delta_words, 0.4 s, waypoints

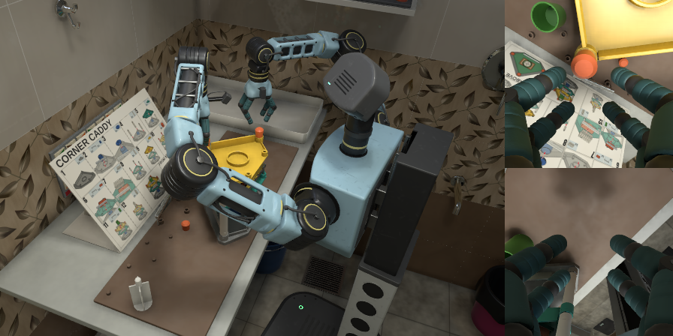R 42 694 1134, 0 100 0, 95 0 31, 37, tips 19 -27 131, 19 26 131, -19 26 131, -19 -27 131. L -124 631 916, -1 100 3, 22 3 -98, 38, tips 19 27 131, 19 -27 131, -19 -22 130, -19 22 130. Base. Camera 904, 3 63 78, 100 -4 0

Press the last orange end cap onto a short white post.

R right 0 open 1t500500500i500500500m500499500r500501500 L left 29 down 27 near 49 tipnear 1 cw 13 close 2t500500501i500501500m500496501r500505501 B500500500
